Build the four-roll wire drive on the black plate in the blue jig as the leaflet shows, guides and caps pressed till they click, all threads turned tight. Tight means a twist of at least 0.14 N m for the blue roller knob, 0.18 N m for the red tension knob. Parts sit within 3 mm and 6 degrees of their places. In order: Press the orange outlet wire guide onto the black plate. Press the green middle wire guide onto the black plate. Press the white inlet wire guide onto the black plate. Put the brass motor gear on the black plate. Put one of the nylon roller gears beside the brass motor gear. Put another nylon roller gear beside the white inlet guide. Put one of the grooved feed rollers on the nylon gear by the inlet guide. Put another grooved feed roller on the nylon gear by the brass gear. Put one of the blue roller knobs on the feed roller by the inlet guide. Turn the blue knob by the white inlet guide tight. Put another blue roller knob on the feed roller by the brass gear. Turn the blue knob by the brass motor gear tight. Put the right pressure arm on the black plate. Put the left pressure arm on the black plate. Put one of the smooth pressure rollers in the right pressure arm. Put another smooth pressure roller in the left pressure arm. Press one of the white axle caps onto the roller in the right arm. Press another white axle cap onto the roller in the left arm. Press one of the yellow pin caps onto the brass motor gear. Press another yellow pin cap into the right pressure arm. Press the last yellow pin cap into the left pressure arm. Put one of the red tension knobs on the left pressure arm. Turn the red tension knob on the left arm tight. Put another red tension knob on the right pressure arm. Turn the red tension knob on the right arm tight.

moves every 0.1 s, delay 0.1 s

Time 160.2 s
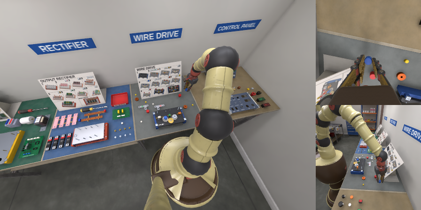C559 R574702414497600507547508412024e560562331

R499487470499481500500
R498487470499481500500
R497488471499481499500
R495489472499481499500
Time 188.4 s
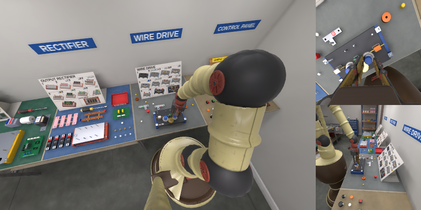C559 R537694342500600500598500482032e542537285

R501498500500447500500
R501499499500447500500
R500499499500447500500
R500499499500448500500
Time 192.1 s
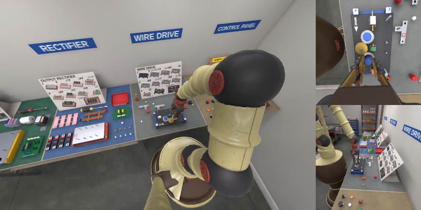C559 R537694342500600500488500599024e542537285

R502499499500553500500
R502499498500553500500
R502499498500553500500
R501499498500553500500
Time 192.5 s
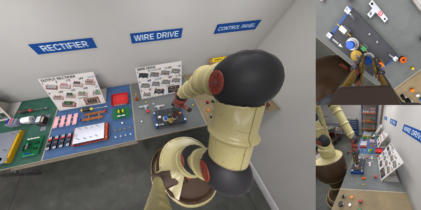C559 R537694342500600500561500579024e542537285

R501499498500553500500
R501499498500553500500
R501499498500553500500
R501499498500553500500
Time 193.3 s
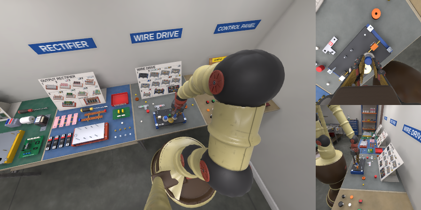C559 R537695342500600500581500441024e542537285

R500499498500553500500
R500499498500553500500
R500499499500553500500
R500499499500553500500
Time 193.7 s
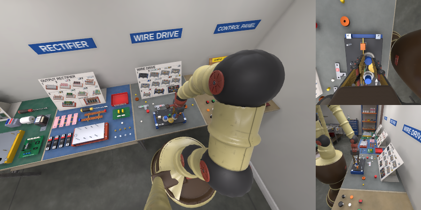C559 R537695342500600500517500401024e542537285

R500499499500552500500
R500499499500552500500
R500499499500553500500
R500499499500553500500
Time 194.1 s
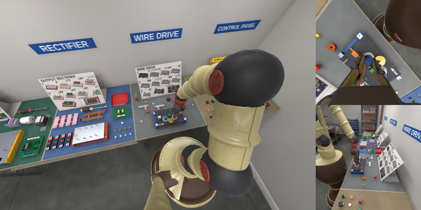C559 R537695342500600500444500417024e542537286

R500499499500548501500
R501499499500539500500
R501499500500526500500
hold
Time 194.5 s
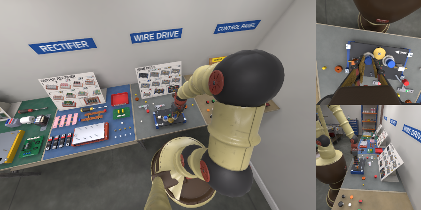C559 R537695342500600500406500467024e542537285

hold
R501499500500500500510
R501499500500500500508
hold
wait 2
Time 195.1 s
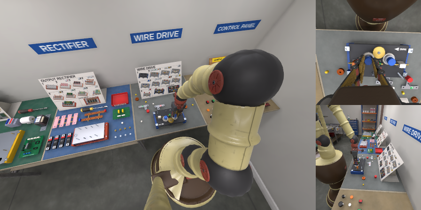C559 R537695342500600500404500472024e542537286

hold
hold
R501498498500492500500
R501498498500480500500
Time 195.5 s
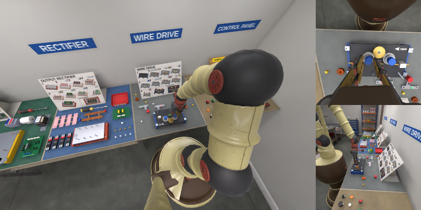C559 R537695342500600500404500472032e542537286

R500499499500466500500
R500499500500455501500
R501499499500449501500
R501498499500447500500
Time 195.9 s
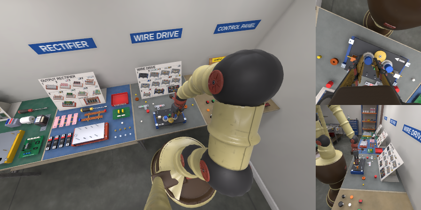C559 R537695342500600500426500433032e542537286

R501498499500447500500
R501499499500447500500
R501499499500447500500
R501499499500447500500
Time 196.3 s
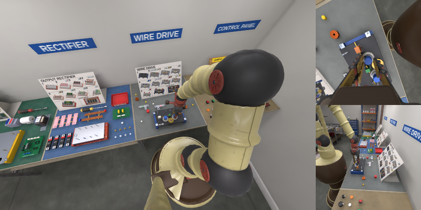C559 R537695342500600500494500400032e542537286

R501498499500447500500
R501499499500447500500
R501499499500447500500
R501499499500447500500
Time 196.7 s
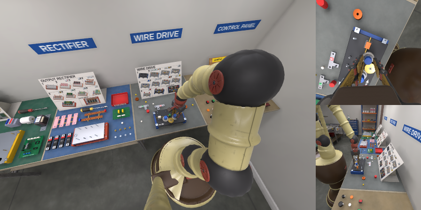C559 R537695342500600500566500424032e542537285

R501498499500447500500
R501498500500448500500
R501499500500448500500
R500499499500447500500
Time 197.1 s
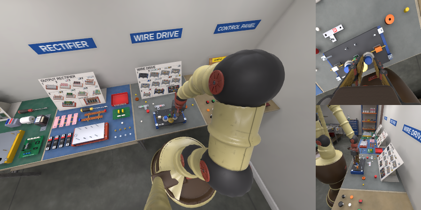C559 R537695342500600500600500491032e542537285

R500499499500447500500
R501498499500447500500
R501499499500447500500
R501499499500447500500
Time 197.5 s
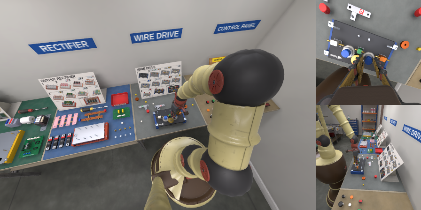C559 R537695342500600500577500563032e542537286

R501499499500447500500
R501498499500447500500
R501498499500447500500
R501499499500447500500
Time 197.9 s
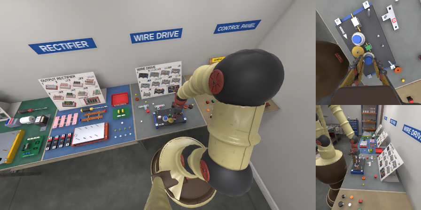C559 R537695342500600500511500599032e542537286

R500499500500448500500
R500499500500448500500
R501498499500447500500
R501498499500447500500
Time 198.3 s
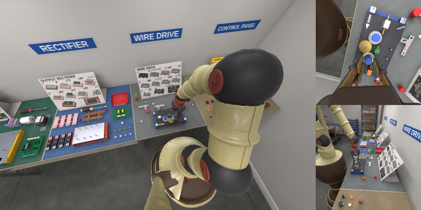C559 R537695342500600500439500579032e542537286

R501499499501452500500
R501499499501461501500
R501499499500475500500
R501498499500489500500
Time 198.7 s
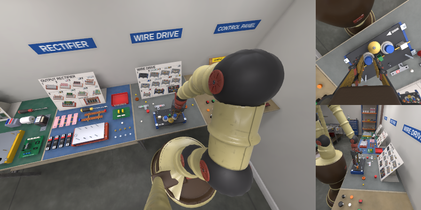C559 R537695342500600501403500523032e542537286

hold
hold
R501499499500500500484
hold
hold
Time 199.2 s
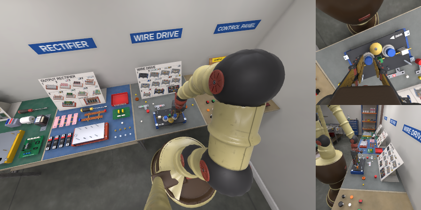C559 R538695342500600500401500513032e542537286

hold
hold
hold
hold
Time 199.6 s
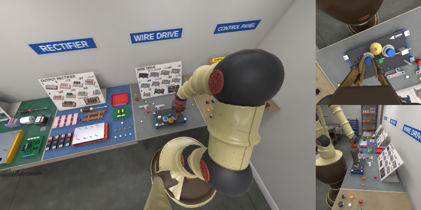C559 R537695342500600500401500513025e542537286

hold
hold
R501498499500508500500
R501498499500521500500
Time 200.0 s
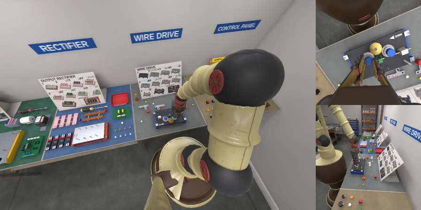C559 R537695342500600500401500514024e542537286

R501498499500535500500
R501498499500545500500
R501498499500551500500
R501498499500553500500
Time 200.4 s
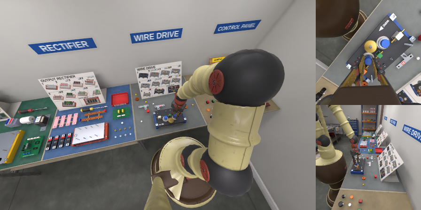C559 R537695342500600500422500563024e542537285

R502498499500553500500
R502498499500553500500
R502498499500553500500
R502498499500553501500
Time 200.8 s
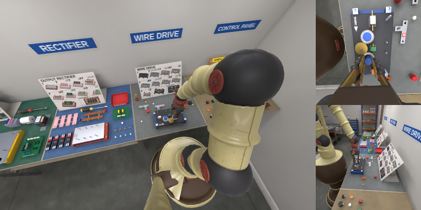C559 R538695342500600500488500599024e542537285

R502498499500553501500
R501498498500553500500
R501498498500553500500
R501498498500553500500
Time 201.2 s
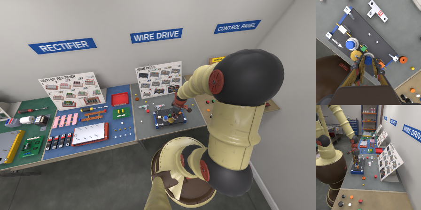C559 R537695342500600500561500579024e542537285

R501498498500553500500
R501498498500553500500
R501498498500554500500
R501498498500554500500
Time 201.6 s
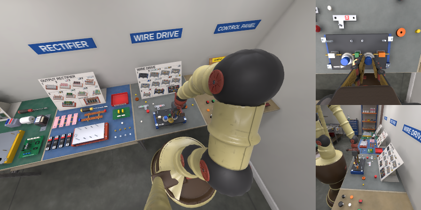C559 R537695342500600500599500514024e542537285

R501498498500553501500
R501498498500553501500
R500498498500553500500
R500498498500553500500
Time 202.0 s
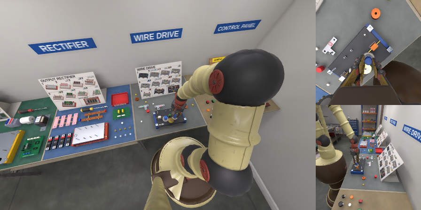C559 R538695342500600500580500441024e542537285

R500498498500553501500
R501498499500553501500
R501498499500548500500
R501498499500541500500
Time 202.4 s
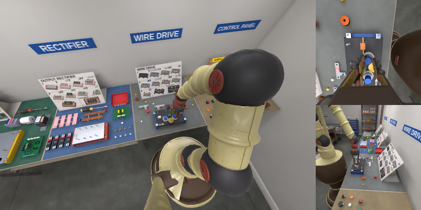C559 R537695342500600500518500402025e542537286

R501498499500528500500
hold
hold
R501498499500501500510
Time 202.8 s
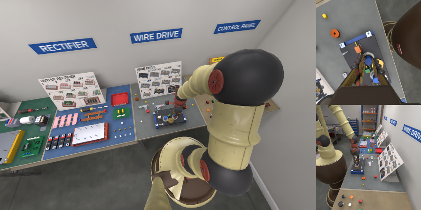C559 R537695342500600500487500401024e542537286

hold
hold
hold
hold
hold
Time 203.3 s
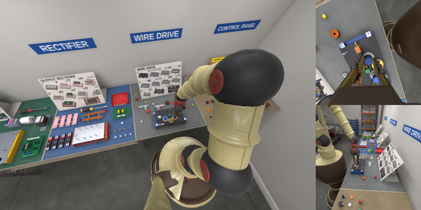C559 R537695342500600500487500401031e542537286

hold
R501493499
R500484499
R497481504
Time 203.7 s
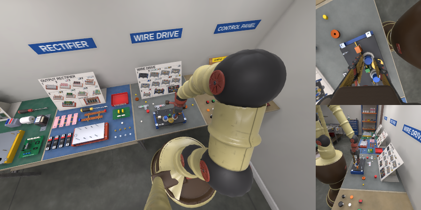C559 R538693342500600500486500401034e542537285

R491486510500499500500
R482495521500496500500
R474502531499493501500
R469507537500490501500
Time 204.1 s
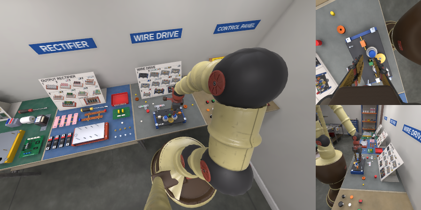C559 R532689349501600500490500400034e541536285

R468510538500488501500
R468513535501487500500
R469516534501487501500
R472518531501489501500
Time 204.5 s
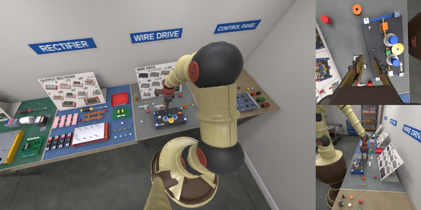C559 R518694364501600500507500400034e535541299

R477519528501491501500
R483519521501494501500
R489518514501496501500
R494514507
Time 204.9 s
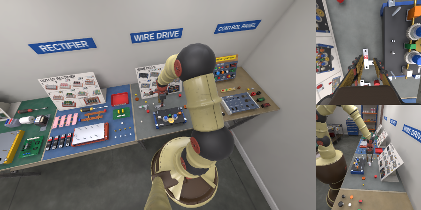C559 R509703375501600499519499402034e528549312

R498509503
R501505500
hold
hold
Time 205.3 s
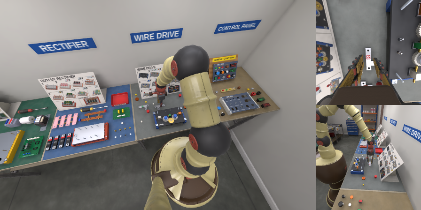C559 R508707376500600500520500402034e527553316

hold
R502506499
R502513499
R502516499
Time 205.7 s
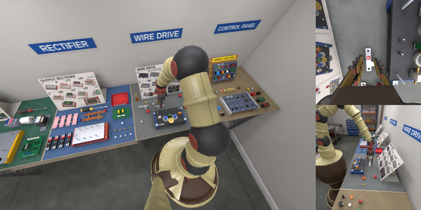C559 R508709376500600500520500402034e526553317

R501513501
R501509500
R501506499
hold
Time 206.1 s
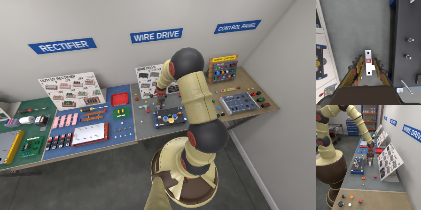C559 R509715376500600500520500402034e525557320

hold
R501500499500500500490
R501500499500500500490
R501500499500500500490
hold
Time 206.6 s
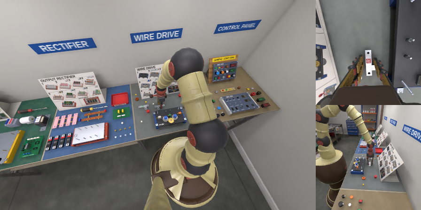C559 R508715377500600500520500402034e525558321

hold
R502500498500500500480
R502500498
hold
